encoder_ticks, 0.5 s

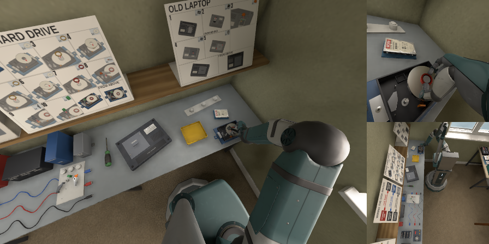R joints -48 48 113 -20 22, 416 429 28, -12 21 -97, 87 50 0, 16, tips 15 25 106, 18 68 107, 6 45 63. Torso joints 629. Base. Head 68 62. Camera -35 231 802, 18 44 -88, 93 -38 0
1507,2599,3329,1817,2304,16,15,25,106,18,68,107,6,45,63,629,0,0,2048,2821,2754

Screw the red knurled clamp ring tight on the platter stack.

1510,2615,3359,1724,2470,1,19,38,101,20,54,101,7,44,63,629,0,0,2048,2820,2754
